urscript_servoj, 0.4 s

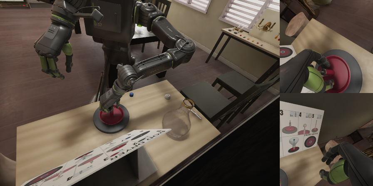R joints 110 8 -94 79 -108 90 -94, 561 13 1091, 0 -1 -100, 96 -27 0, 19, tips 15 30 124, 24 64 125, 6 64 125, -10 40 66, -21 39 59. L joints 77 44 -92 95 86 -55 -15, 482 146 844, -9 19 -98, -42 89 21, 33, tips 15 -23 124, 24 -71 125, 6 -71 125, -10 -40 66, -21 -39 60. Torso joints 408. Base. Camera 869 276 1379, -70 -1 -71, -15 98 13
servoj([1.9137, 0.1358, -1.6487, 1.3759, -1.8768, 1.5694, -1.6481]) # right
rq_move(203) # right
set_thumb([0.015, 0.030, 0.124]) # right
set_index([0.024, 0.064, 0.125]) # right
set_middle([0.006, 0.064, 0.125]) # right
set_ring([-0.010, 0.040, 0.066]) # right
set_little([-0.021, 0.039, 0.059]) # right
servoj([1.3525, 0.7646, -1.6122, 1.6644, 1.5010, -0.9680, -0.2544]) # left
rq_move(168) # left
set_thumb([0.015, -0.023, 0.124]) # left
set_index([0.024, -0.071, 0.125]) # left
set_middle([0.006, -0.071, 0.125]) # left
set_ring([-0.010, -0.040, 0.066]) # left
set_little([-0.021, -0.039, 0.060]) # left
set_torso([0.408])
set_base([0.000, 0.000, 0.0000])

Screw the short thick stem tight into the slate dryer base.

servoj([1.9132, 0.1358, -1.6491, 1.3747, -1.8767, 1.5692, -1.6489]) # right
rq_move(202) # right
set_middle([0.006, 0.063, 0.126]) # right
servoj([1.3015, 0.7724, -1.5760, 1.8348, 1.0105, -1.1214, 0.8349]) # left
set_ring([-0.010, -0.040, 0.065]) # left
set_base([0.000, 0.000, 0.0002])
